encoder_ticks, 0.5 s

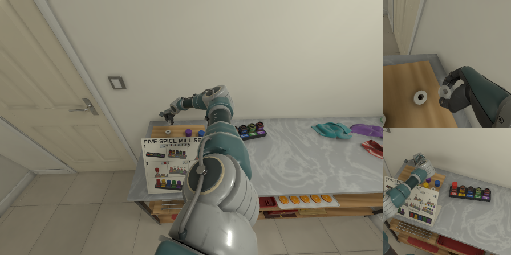R joints 55 80 -89 59 93 -22 14, 464 -678 80, 0 0 -100, 86 -51 0, 29, tips 15 23 124, 24 67 126, 6 66 125, -9 41 58, -21 40 53. Torso joints 844. Base. Head -70 45. Camera 80 -84 709, 24 -66 -71, -94 -34 0
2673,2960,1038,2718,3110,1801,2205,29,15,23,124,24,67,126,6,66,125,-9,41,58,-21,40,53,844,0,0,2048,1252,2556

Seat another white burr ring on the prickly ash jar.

2686,2976,1049,2738,3092,1778,2215,14,16,35,122,23,58,124,6,61,123,-10,42,56,-21,41,52,844,0,0,2048,1252,2556
